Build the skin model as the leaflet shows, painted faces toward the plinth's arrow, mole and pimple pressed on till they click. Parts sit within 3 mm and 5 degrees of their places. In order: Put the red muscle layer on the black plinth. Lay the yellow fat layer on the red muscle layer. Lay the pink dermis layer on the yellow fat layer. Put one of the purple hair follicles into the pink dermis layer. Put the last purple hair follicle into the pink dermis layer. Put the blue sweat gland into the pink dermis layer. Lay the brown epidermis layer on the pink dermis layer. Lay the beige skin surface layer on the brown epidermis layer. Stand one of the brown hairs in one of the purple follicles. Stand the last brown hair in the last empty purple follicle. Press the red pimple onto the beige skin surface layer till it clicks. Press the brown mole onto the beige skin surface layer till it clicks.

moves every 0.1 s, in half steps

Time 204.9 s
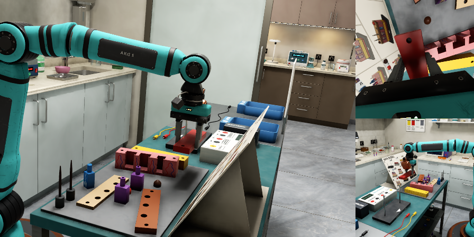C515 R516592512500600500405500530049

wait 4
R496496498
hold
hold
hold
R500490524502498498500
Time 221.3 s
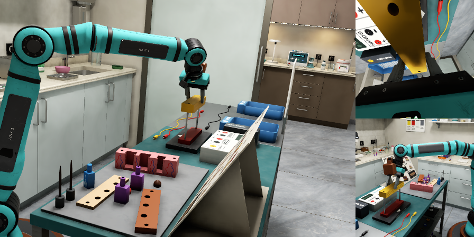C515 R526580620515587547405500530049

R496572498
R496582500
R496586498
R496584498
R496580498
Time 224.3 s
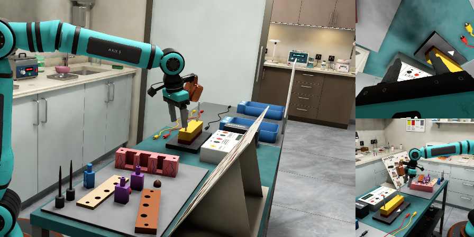C515 R510592571521597512451500587068

R453494381491546515500
R453494381493546516500
R451494381493546516500
R451496383495546518500
R453500387495546518500
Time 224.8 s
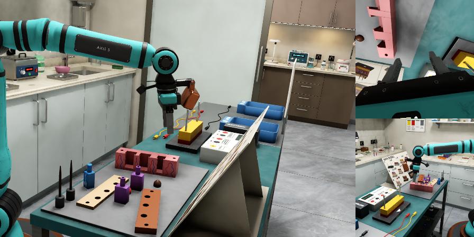C515 R500592546512599503483499599068

R455504393497546518500
R456508399497546516500
R463514415499542516500
R474520438499532512500
R484520463499522508500
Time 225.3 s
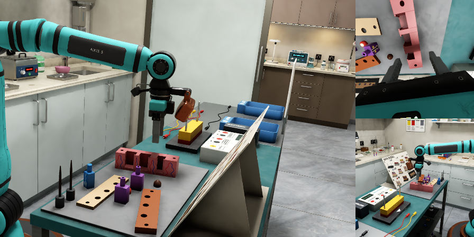C515 R493594528502600500513500599068

hold
hold
hold
R498498500500500502500
hold
hold
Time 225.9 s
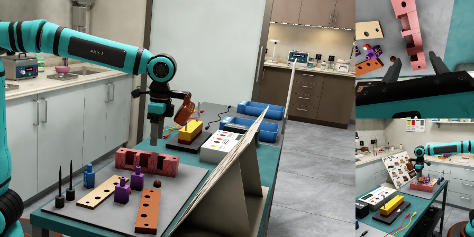C515 R493596526500600500516500599068

R498520502
R496542502
R498570502
R498580500
R498574500
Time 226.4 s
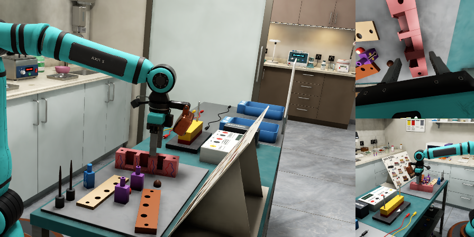C515 R493606527499600500516501599068

R496556500
R496530500
hold
hold
R498498500502500498462
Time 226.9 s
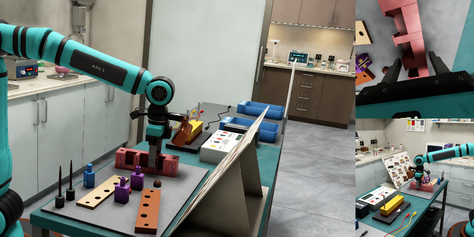C515 R492613527500600500516501599068

hold
hold
hold
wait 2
R498478500500500500500
R500454502500502500500
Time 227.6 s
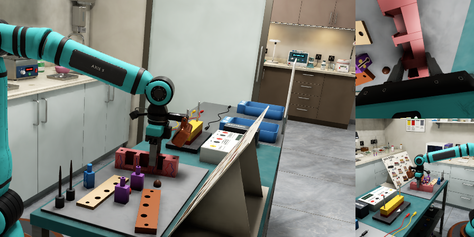C515 R492613527500600500516500599049

R502418506500512500500
R503390512500522500500
R506382524500530500500
R512386537500530500500
R512410539500526500500
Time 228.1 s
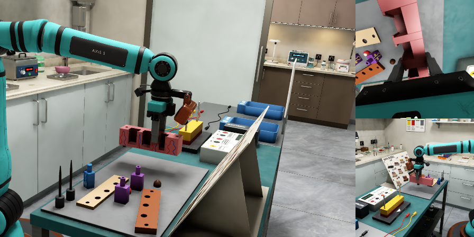C515 R494593530500600500531500595049

R512434535500520500500
R507460520
R501480510
hold
hold
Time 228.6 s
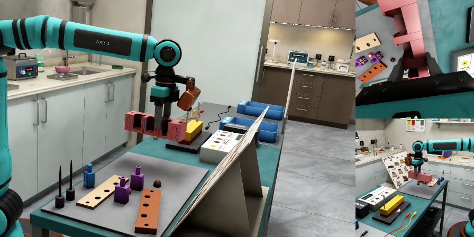C515 R496585535500600500539500592049

R503490516502508500500
R510484533502518502500
R518478557500530502500
R523474574500538502500
R529470586500542500500
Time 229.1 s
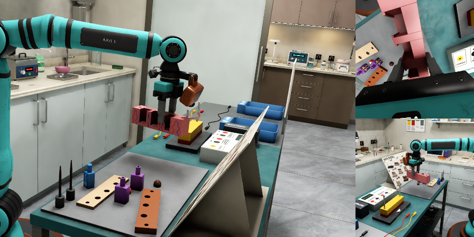C515 R499582545499600500555500583049

R530468590502544500500
R530466590502546500500
R530466590502546500500
R530466590500546500500
R530466590500546500500
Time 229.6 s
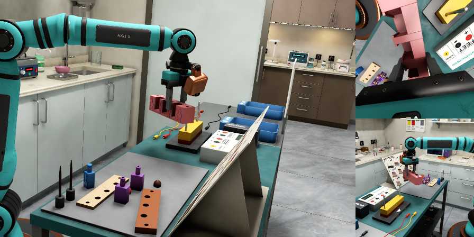C515 R506575564500600500580500560049

R530468590500546500500
R530468590502546500500
R530468590502546500500
R530468590502546500500
R530468590502546500500
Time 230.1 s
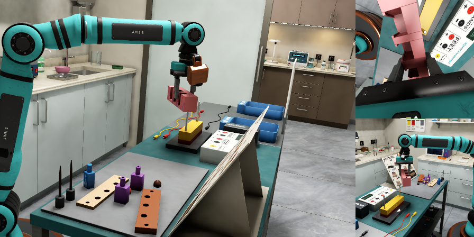C515 R513569584500600500596500529049

R530470588500546500500
R529474586500546500500
R527478582500546500500
R525484578502546500500
R523490574502546500500
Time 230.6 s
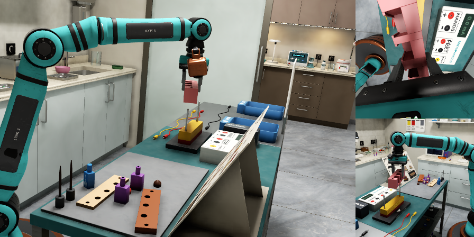C515 R520565602500600500600500494049

R520502563502544498500
R517514551502542500500
R508526533502530500500
R505532516500518500500
R500522506
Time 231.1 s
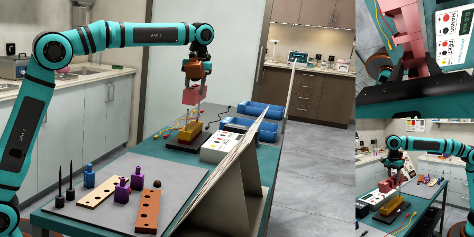C515 R523570610500600500596500471049

hold
R496498500
R496496498502500498500
hold
hold
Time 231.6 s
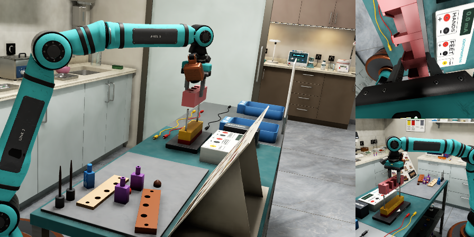C515 R523572610500600500595500470049

hold
R498504500
R498512500
R498518500
R496518500
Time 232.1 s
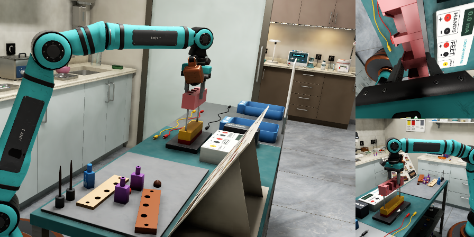C515 R523574610500600500595500470049

R496524500
R496534500
R498552500
R498568500
R498578498
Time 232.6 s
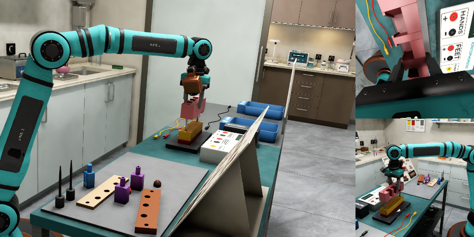C515 R523585611500600500595500470049

R496576498
R496560498
R496540500
R496520500
hold
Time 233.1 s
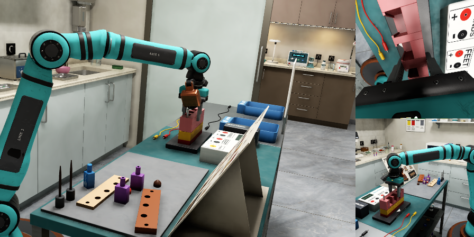C515 R523597611500600500595500470049

hold
hold
R498498500500500500514
R498498500500500500513
hold
hold
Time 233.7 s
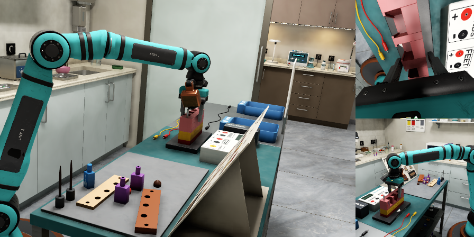C515 R523597611500600500595500470062

R498494500
R498474498
R496448496
R491416483496494502500
R484398465492486501500
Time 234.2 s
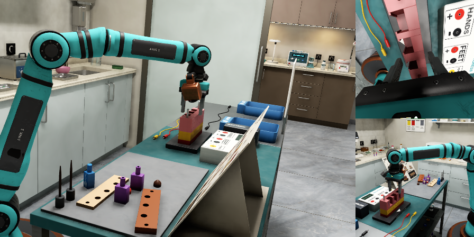C515 R522588609500600499596500472062

R474404432488480503500
R464424404484476503469
R455452381484478503500
R452474371486478503500
R450492369486480501500
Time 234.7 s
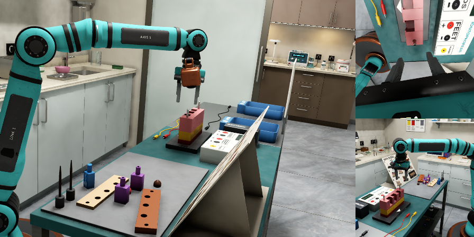C515 R515576587499599489599500488045

R450502367486482501500
R450506367486482501500
R450508367486482501500
R450510367486482499500
R450510367486482499500
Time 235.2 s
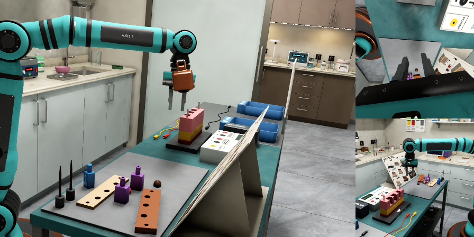C515 R505577559500598480600500501031

R450510369488484499500
R452510367488482499500
R452510369486482499500
R452510367486482497500
R452508369486482497500
